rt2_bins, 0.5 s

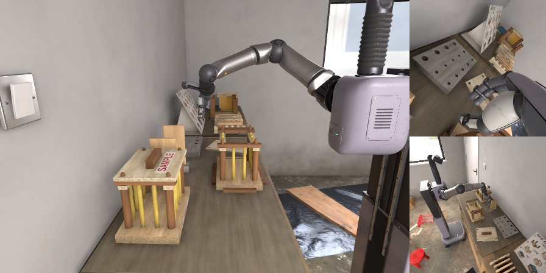R 535 -341 257, 14 0 -99, -1 -100 0, 23, tips 13 20 104, 20 56 105, 5 57 105, -8 34 55. Base. Camera 472 759 483, 4 -96 -28, -100 -4 -2

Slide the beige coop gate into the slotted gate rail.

0 201 146 123 126 111 128 186 128 127 128 128 129 128 128 128 128 128 128 128 128 128 128
